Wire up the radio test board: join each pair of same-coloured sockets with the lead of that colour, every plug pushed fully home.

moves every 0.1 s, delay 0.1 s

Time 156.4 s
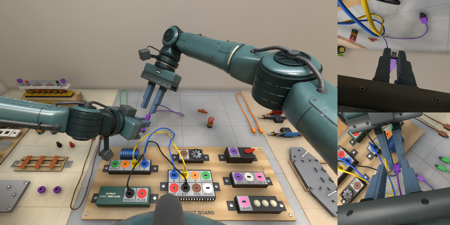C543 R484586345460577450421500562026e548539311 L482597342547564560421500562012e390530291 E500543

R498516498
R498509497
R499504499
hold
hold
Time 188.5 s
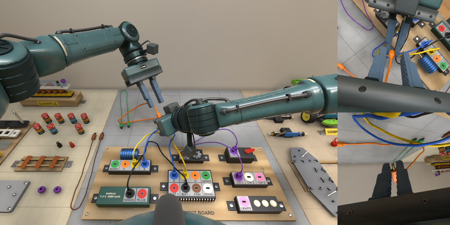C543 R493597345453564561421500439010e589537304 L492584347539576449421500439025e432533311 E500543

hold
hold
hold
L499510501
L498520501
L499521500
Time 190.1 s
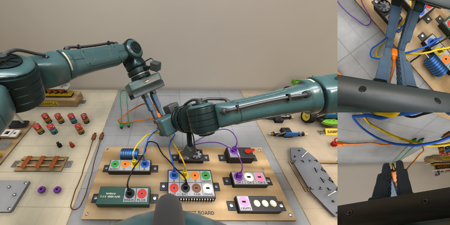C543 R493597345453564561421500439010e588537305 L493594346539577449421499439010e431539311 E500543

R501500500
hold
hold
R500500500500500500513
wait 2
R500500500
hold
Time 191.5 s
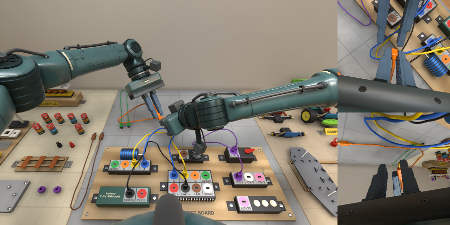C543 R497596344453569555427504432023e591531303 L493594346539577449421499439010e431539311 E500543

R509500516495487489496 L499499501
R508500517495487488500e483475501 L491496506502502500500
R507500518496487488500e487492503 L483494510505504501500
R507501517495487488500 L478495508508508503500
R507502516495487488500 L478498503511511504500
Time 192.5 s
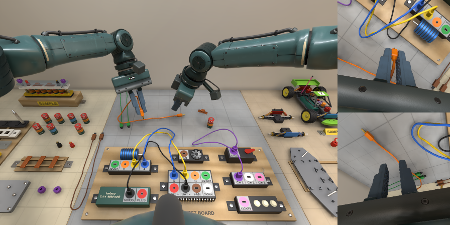C543 R506597363470593520473511405019e578523307 L478593348521591463408505460010e422530308 E500543

R508503517495487488500 L494502498511511504500
R509506517496487489500 L499503498512511504500
R509509517496487489500 L504503497512511504500
R507516515496487489500 L509503497512511504500
R506523512497488490500 L513503498512511504500e506487499
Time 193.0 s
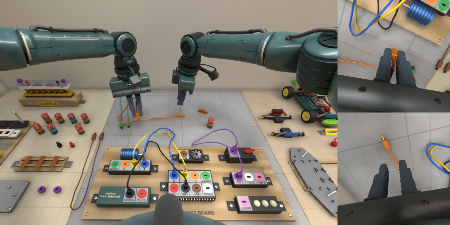C543 R511599372488599505499505400019e562530311 L476594347508598482402504483010e417525306 E500543

R505525507498492492500 L515503497511511504500
R503521504499495495500 L515503497509509503500
R501512502 L509502498505505502500
L504500500
hold
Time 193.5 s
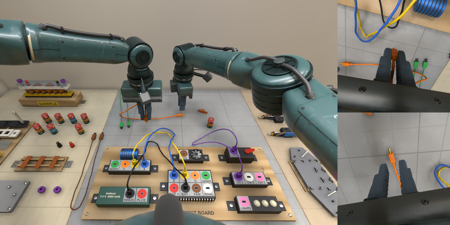C543 R513610375500600499514499401019e548541311 L482596346500600499400500500010e421521307 E500543

L500500500
hold
hold
R503509501500499500500
R505519503
R505523503500499500500
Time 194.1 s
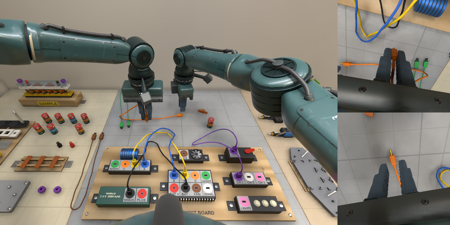C543 R514613376500600500515500401019e548542311 L482596346500600499400500500010e421521307 E500543

R504521502500499500500
R502517502500499500500
R501513501
R500507500
R501503500
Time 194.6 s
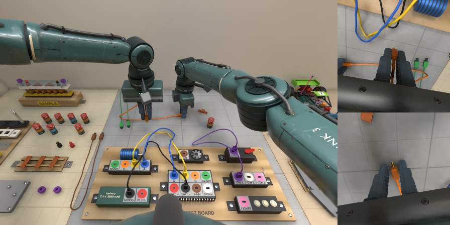C543 R516622377500600500516500401019e544550309 L482596346500600499400500500010e421521307 E500543

R500501500
hold
hold
R500500500500500500481
hold
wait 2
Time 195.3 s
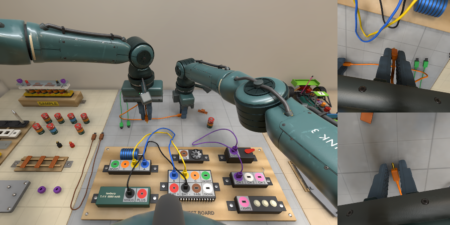C543 R516623377500600500516500401019e543550309 L482596346500600499400500500010e421521307 E500543

hold
hold
hold
hold
R500486500500501501500 L495497490
R499471499501502502500e521472507 L489495478
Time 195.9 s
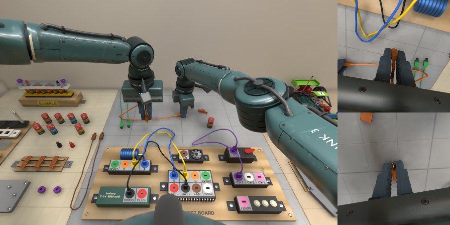C543 R515622377500600500516500401010e543550309 L482596345500600499400500500010e421521307 E500543

R498461495502505504500 L484492469
R497461491503509508500 L481492463500500500500
R495470488504512511500 L481493460
R494481484504513511500 L482494458e472489481
R493489482504513511500 L482499458e476491482
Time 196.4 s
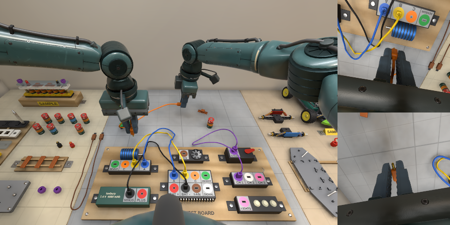C543 R514604373487599507500507400010e562533311 L472592326500600500400500500010e407516300 E500543

R493492481504513512500 L484507462e478497485
R493495481504513512500e528486492 L490519476
R494497481504513511500 L495528491
R494497481504513511500 L498526502
R494498481504513512500 L499518508
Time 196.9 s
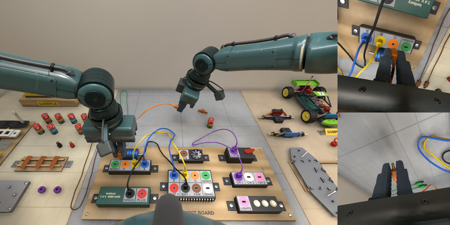C543 R510601362470593521473512405010e579525307 L466601313500600499400500500010e399516295 E500543

R494498481504513511500 L500508506
R494498481504513511500
R494498482504513511500e514497493
R495498481504513512500e517504493
R495498481504514512500
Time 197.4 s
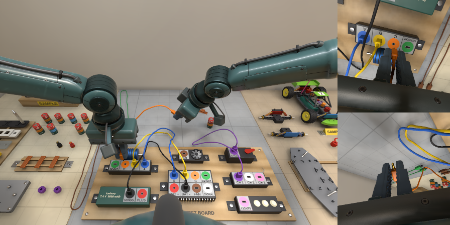C543 R507599352458583537448511415010e588520302 L466604315500600499400500500010e400519296 E500543

R494498481504514511500
R494498482504513512500
R495497482504513512500
R496496483504513511500
R496496486504512510500
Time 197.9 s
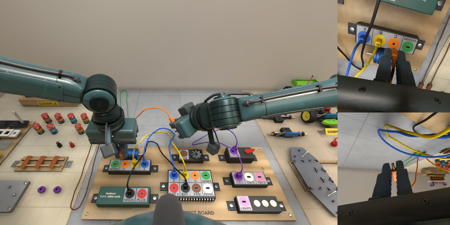C543 R504598341453570554427503432010e597531299 L466604315500600499400500500010e400519296 E500543

R497498492503507506500
hold
hold
R500500500500500500500
L500501500
L500506501498500500500
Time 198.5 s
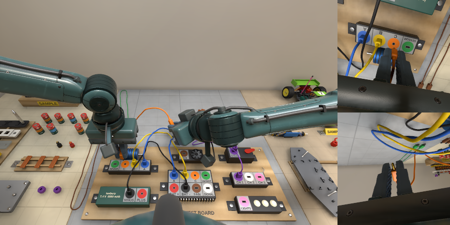C543 R503597338453565560421500439010e599539298 L466604315500600499400500500010e400519296 E500543

L500512501496500500500
L500514501496500500500
L500513500
L500511501499500500500
L500509500
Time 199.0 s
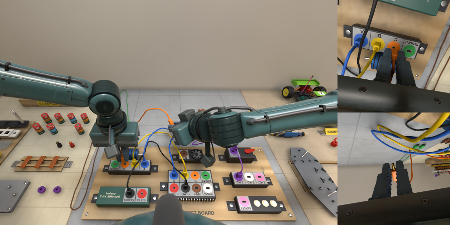C543 R503597338453565560421500439010e599539298 L466609315500600494400500500010e401523298 E500543

hold
hold
hold
L500505500
L500508500
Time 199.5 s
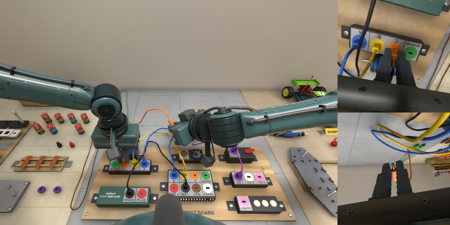C543 R503597338453565560421500439010e599539298 L466611316500600494400500500010e401524299 E500543

L500510500
L500512500e504503503
R500501501 L499512500
hold
hold
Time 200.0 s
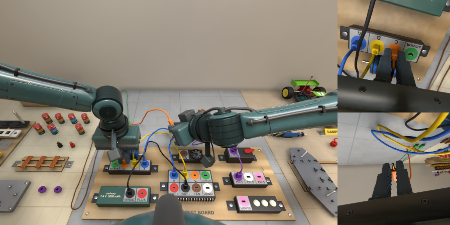C543 R503597338453564560421500439010e599540299 L466613316499600494400499500010e402524300 E500543

hold
L500512500
L500513500
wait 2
L500506500
L500500500
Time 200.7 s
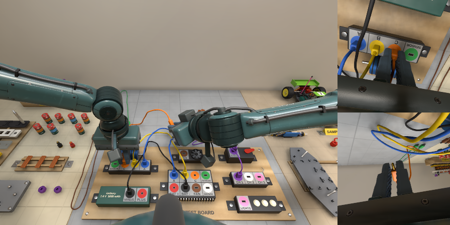C543 R503597338453564560421500439010e599540299 L466613316499600494400499500010e402524300 E500543

L500499500
hold
hold
hold
L500499500500500500510
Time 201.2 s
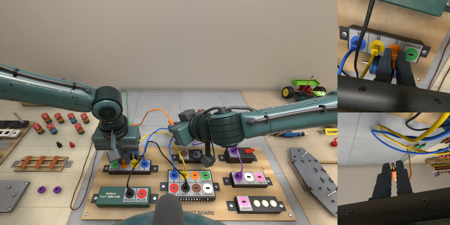C543 R503597338453565560421500439010e599539298 L466613316500600494400500500010e402524299 E500543

L500499500500500500508
hold
hold
L500498500
L500486500
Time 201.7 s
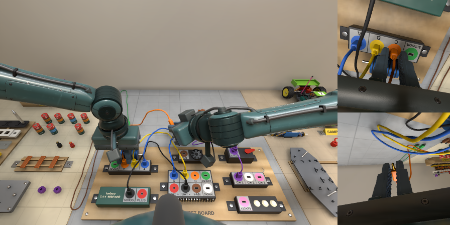C543 R503597338453565560421500439010e599539298 L466612316500600494400500500018e402524299 E500543

R498500500 L500472501499499499500
R489500500 L502462502496496498500
R479500500e480500512 L505459504492493498500e498484494
R477500499e477499513 L509466511490490497500
R481500499 L513476516489488496506
